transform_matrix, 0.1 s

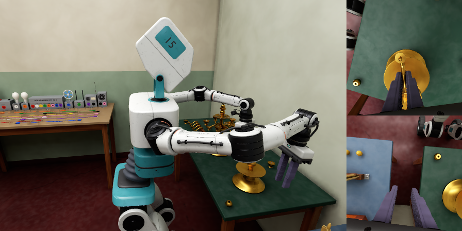R 507 -351 249, -10 0 -100, 6 100 0, 32. L 544 -11 194, 4 -9 -100, 87 49 -1, 9. Base. Camera -36 -894 741, 18 92 -34, 98 -19 2
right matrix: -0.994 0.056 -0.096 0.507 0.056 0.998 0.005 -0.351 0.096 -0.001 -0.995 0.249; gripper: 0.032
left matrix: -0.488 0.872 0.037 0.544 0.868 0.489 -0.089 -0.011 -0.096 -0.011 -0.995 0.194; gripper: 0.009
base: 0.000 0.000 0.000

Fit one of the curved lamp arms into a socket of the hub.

right matrix: -0.994 0.056 -0.097 0.507 0.056 0.998 0.005 -0.351 0.097 -0.001 -0.995 0.249
left matrix: -0.488 0.872 0.029 0.544 0.869 0.489 -0.077 -0.010 -0.081 -0.013 -0.997 0.192; gripper: 0.032
